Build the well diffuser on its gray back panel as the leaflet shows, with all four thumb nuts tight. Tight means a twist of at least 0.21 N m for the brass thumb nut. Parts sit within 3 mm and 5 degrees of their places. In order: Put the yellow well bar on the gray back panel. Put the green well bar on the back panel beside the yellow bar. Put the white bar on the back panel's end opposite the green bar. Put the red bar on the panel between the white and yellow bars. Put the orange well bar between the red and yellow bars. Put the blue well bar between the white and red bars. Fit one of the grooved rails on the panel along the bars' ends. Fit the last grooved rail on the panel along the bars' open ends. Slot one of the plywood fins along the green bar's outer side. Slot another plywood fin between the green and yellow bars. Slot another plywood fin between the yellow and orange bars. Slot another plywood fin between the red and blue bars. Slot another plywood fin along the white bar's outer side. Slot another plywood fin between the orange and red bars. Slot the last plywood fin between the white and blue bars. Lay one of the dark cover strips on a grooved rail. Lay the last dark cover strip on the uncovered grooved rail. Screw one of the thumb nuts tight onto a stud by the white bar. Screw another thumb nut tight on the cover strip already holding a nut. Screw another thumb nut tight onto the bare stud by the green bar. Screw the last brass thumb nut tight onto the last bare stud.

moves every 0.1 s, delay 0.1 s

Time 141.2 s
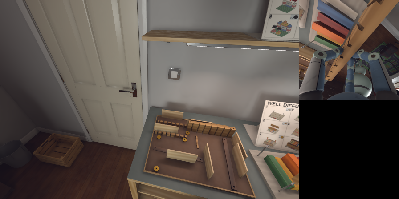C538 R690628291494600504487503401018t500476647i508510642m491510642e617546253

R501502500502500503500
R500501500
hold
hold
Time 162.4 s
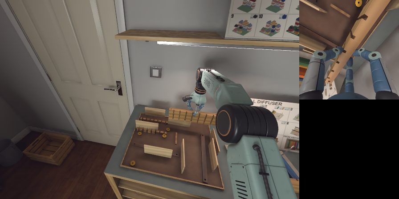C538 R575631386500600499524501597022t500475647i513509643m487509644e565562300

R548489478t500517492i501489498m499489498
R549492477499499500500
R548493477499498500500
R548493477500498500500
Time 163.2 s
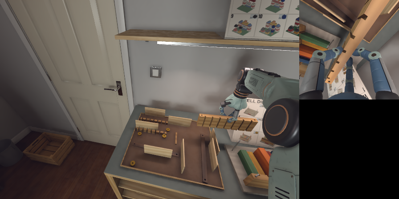C538 R621625365500600499518501598022t500474647i513508644m487509644e584551288

R549494477
R547494478500498500500
R548494478
R548496477499499499500
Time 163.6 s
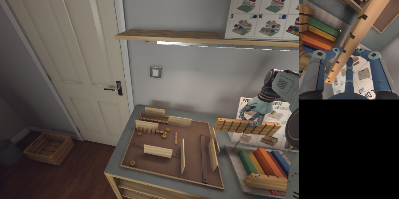C538 R640623357499600500516500599022t500474647i513508644m487509644e594552284

R545497478499498499500
R542498480
R535500483500499500500
R527503487
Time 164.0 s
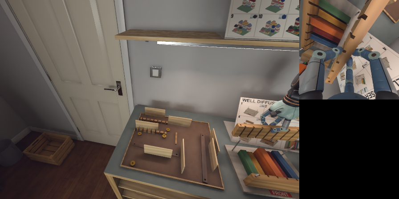C538 R658623348500600499514501599022t500474647i513508644m487509644e603556281

R517505492
R508506496
R503504498
hold
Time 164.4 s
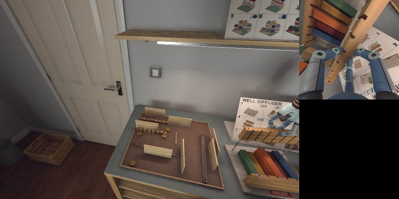C538 R663625346500600499514501599022t500474647i513508644m487509644e606559281

hold
hold
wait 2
R500502500499499501500
R500505500499499503500
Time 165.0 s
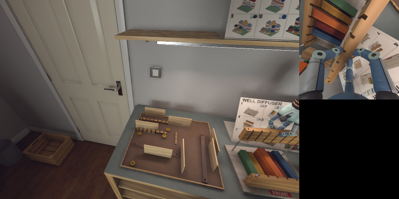C538 R663626346499600499513501599022t500474647i513508644m487509644e606560281

R500506501499500503500
R501505500499500502500
hold
R500500500500500501500
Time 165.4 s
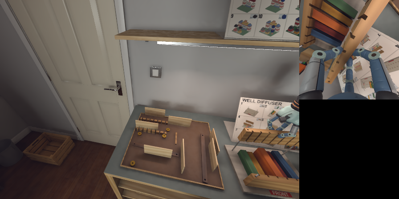C538 R663628346496600498513503599022t500474647i513508644m487509644e608563282

R499499500
hold
hold
hold
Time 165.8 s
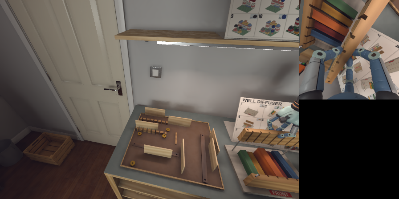C538 R663628346496600498513503599022t500474647i513508644m487509644e608563282

R500502500
R500505500500501500500
R500506499
R500505499
R500504500
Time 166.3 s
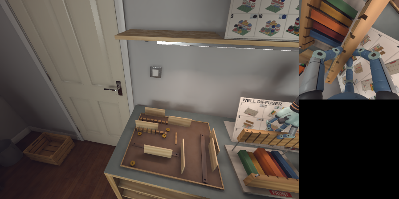C538 R663631346496600498514503599022t500474647i513508644m487509644e608563282

R500503500
R500502500
hold
hold
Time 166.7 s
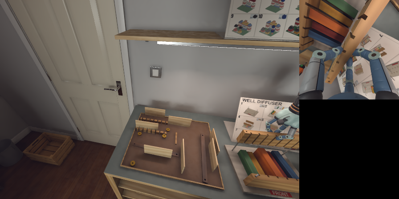C538 R663632346496600498514503599022t500474647i513508644m487509644e608564282

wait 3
R500502500
R500506500
R499507499
R499505500
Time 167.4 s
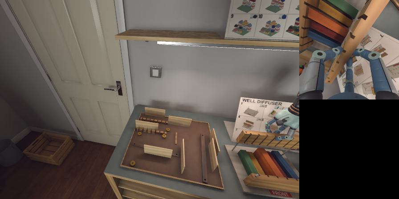C538 R663635346496600498514503599022t500474647i513508644m487509644e608564282

R500503500
R500503500
R500502500
hold
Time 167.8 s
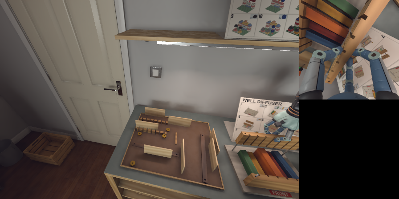C538 R663636346496600498514503599022t500474647i513508644m487509644e608564283

hold
hold
hold
R500504499
R500511499
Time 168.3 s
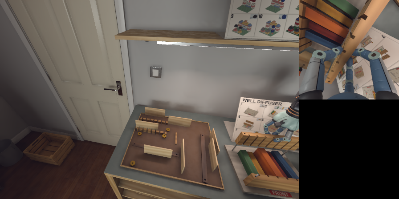C538 R663638346496600498514503599022t500474647i513508644m487509644e609564283

R500517500
R500520500
R500523500
R500523500
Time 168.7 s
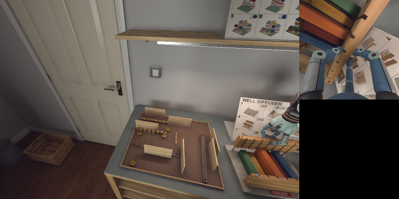C538 R663646346496600498514503599022t500474647i513508644m487509644e609567283

R499521500
R500517500
R500512500
R500509500
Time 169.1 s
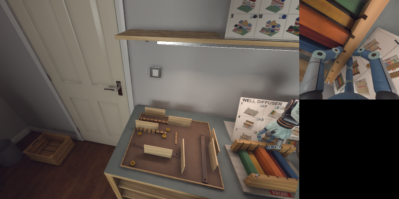C538 R663655346496600498514503599022t500474647i513508644m487509644e610569285

R500506500
R500504500
hold
hold
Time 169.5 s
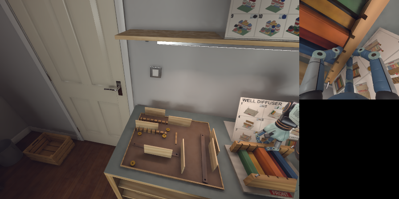C538 R663657346496600498514503599023t500473647i513509644m487509644e610570285

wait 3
R500501500t500510496i500496499m500496499
Rt500499500i499500500m501500500
Rt500498500i502501500m498501500
Rt500496500i504502500m496502500
Rt500496500i505502500m495502500
hold
Rt500501500i504501501m496501501
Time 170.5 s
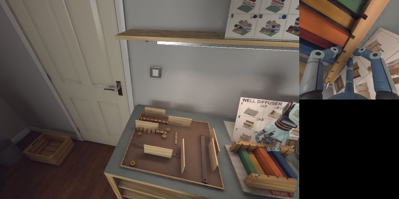C538 R663657346496600498514503599031t500469647i516511644m484511644e610570285

Ri506502502m494502502
R500497500i506503502m493503502
R500493500i506503502
R500490500m496502501
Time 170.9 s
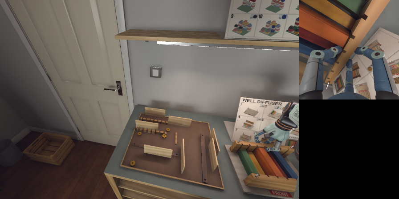C538 R663656346496600498514503599038t500471647i522513645m478513645e610570285

R500488500
R500486500
R500484500
R500487500
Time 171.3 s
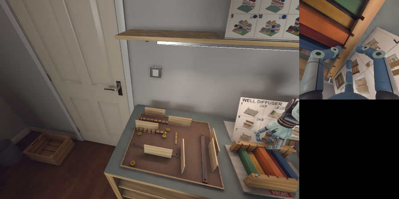C538 R663650346496600498514503599042t500471647i525514646m475515646e610568284

hold
R500499500
hold
hold
R494496500500498500500t500506499i496498500m503498500
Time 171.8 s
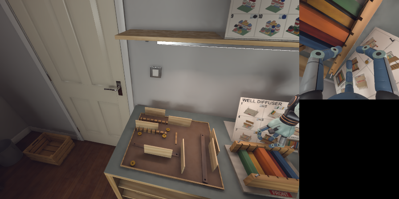C538 R663648346496600498514503599042t500471647i525514646m475515646e609567284

R486492499501495500500
R477491498501491500500t500505500i496498500m503498500
R469494497500488500500t500504500i496498500m503498500
R460496497500485500500i496498500m503498500
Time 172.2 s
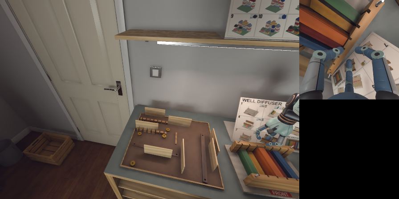C538 R654645345496600498501502600032t500477646i521512646m478513646e603557282

R454497497501483500500m503498500
R450498497501482500500t500501499i498499499
R449499496501481500500t500506498i493496497m507496497
R450499496500481500500t500502500i497498499m502499499
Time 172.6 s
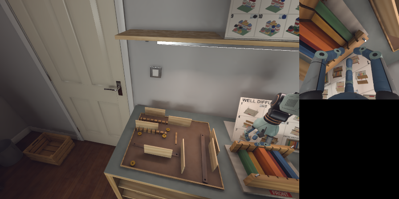C538 R635644344497600499477500597026t500479646i518511646m481511646e591544278

R449499496500481500500t500506498i492495497m508495497
R449500497501482500500t500497502i503501502m497502502
R450500497501482500500i504502502m497501502
R450500496500481500500t500496502
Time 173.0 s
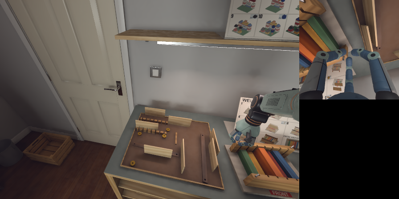C538 R610644342499600500447499585021t500481646i515509646m484509646e579536275

R450500496500481500500
R450500497500481501500
R449500497500481501500
R449500496500482500500
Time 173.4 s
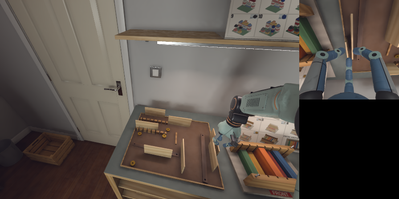C538 R587644340499600500425499566025t500479647i517510646m482510646e569531272

R450500496501482500500
R449500496501481500500
R450501497500481500500
R453502497500482500500
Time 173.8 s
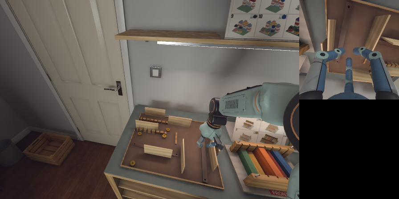C538 R565644338500600500409500541025t500479647i517510646m482510646e560528269

R457504497500484500500
R466505498500488501500
R473507498500490501500
R483508498500494501500
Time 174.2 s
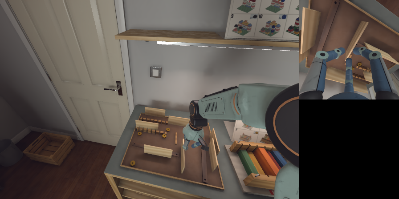C538 R549646337500600501402500522025t500479647i517510646m482510646e554528270

R492507499500497500500
R498504500
hold
hold
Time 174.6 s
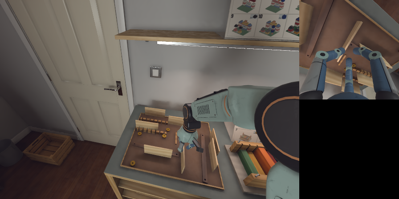C538 R547648337500600501402500519025t500479647i517510646m482510646e553529270

hold
hold
R500507500
R501514500
